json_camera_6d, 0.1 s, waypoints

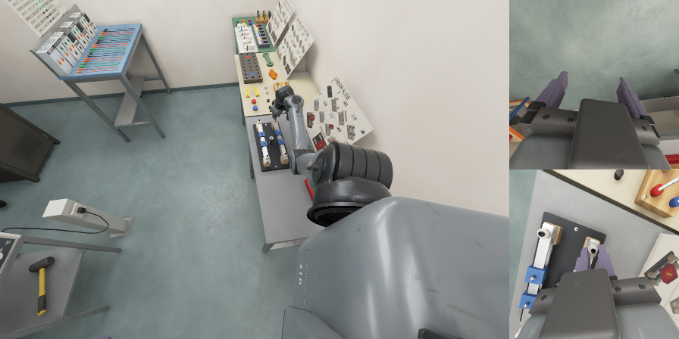R 127 -317 1000, -6 15 99, 77 -63 14, 19. L -469 561 491, 0 50 87, 22 -85 48, 94. Base. Head -77 60. Camera 1673, 0 -50 -87
{"right": {"position": [0.127, -0.317, 1.000], "rotation": [-0.638, -0.766, 0.078, 0.768, -0.625, 0.141], "gripper": 0.019}, "left": {"position": [-0.469, 0.561, 0.491], "rotation": [-0.976, -0.190, 0.109, 0.219, -0.847, 0.485], "gripper": 0.094}, "base": [0.000, 0.000, 0.000], "head": [-1.350, 1.050]}

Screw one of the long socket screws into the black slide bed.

{"right": {"position": [0.127, -0.317, 0.999], "rotation": [-0.802, -0.592, 0.075, 0.595, -0.781, 0.193], "gripper": 0.020}, "left": {"position": [-0.469, 0.561, 0.491], "rotation": [-0.976, -0.190, 0.109, 0.219, -0.847, 0.485], "gripper": 0.094}, "base": [0.000, 0.000, 0.000], "head": [-1.349, 1.051]}
